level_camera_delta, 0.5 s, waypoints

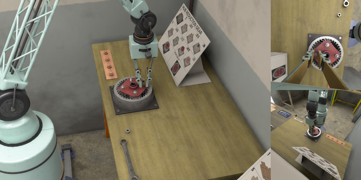R 26 1041 1275, 0 100 0, -99 0 -13, 17. Camera 1938, -1 65 76, 100 1 0

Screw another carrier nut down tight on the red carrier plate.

R502499499500474500515
